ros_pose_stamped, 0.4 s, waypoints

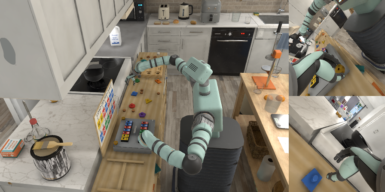R 639 -431 948, 0 -1 -100, 100 0 0, 42, tips 12 12 105, 20 66 105, 6 67 105. L 370 271 950, 0 0 -100, -2 100 0, 20, tips 13 -23 104, 20 -57 105, 5 -55 105. Base. Camera 234 1189 2012, 14 -80 -58, -99 -14 -4
right_pose: {position: {x: 0.6387, y: -0.4310, z: 0.9479}, orientation: {x: 0.708, y: 0.707, z: -0.001, w: 0.004}}
right_gripper: {position: 0.0416}
right_thumb: {thumb_x: 0.0121, thumb_y: 0.0120, thumb_z: 0.1049}
right_index: {index_x: 0.0201, index_y: 0.0658, index_z: 0.1051}
right_middle: {middle_x: 0.0058, middle_y: 0.0666, middle_z: 0.1053}
left_pose: {position: {x: 0.3703, y: 0.2708, z: 0.9502}, orientation: {x: -0.010, y: 1.000, z: 0.001, w: 0.001}}
left_gripper: {position: 0.0204}
left_thumb: {thumb_x: 0.0130, thumb_y: -0.0233, thumb_z: 0.1042}
left_index: {index_x: 0.0198, index_y: -0.0571, index_z: 0.1048}
left_middle: {middle_x: 0.0051, middle_y: -0.0555, middle_z: 0.1049}
base: {forward: 0.0000, left: 0.0000, turn_left: 0.000}

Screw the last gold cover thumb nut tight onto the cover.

right_pose: {position: {x: 0.6392, y: -0.4312, z: 0.9472}, orientation: {x: 0.708, y: 0.707, z: -0.001, w: 0.003}}
right_gripper: {position: 0.0418}
right_thumb: {thumb_x: 0.0123, thumb_y: 0.0120, thumb_z: 0.1050}
right_index: {index_x: 0.0200, index_y: 0.0663, index_z: 0.1059}
left_pose: {position: {x: 0.3709, y: 0.2706, z: 0.9502}, orientation: {x: -0.010, y: 1.000, z: 0.001, w: 0.000}}
left_gripper: {position: 0.0054}
left_thumb: {thumb_x: 0.0133, thumb_y: -0.0392, thumb_z: 0.0992}
left_index: {index_x: 0.0189, index_y: -0.0495, index_z: 0.1028}
left_middle: {middle_x: 0.0047, middle_y: -0.0470, middle_z: 0.1013}
base: {forward: 0.0010, left: -0.1133, turn_left: 0.001}
